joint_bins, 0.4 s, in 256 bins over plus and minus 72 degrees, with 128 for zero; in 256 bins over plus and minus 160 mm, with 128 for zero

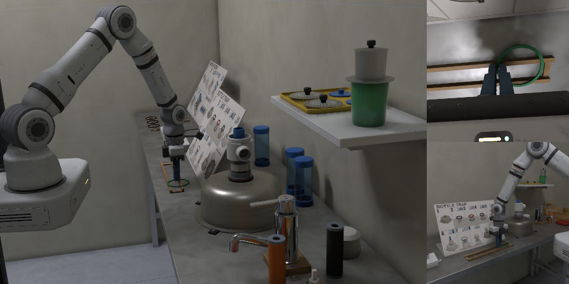R joints -44 47 108 0 27 34, 425 355 824, -1 -1 -100, 17 -98 1, 5. Torso joints 546. Base. Camera 541 -1383 1450, 1 96 -28, 100 -2 -5

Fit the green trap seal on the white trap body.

130 118 131 127 135 129 1 128 128 128 128
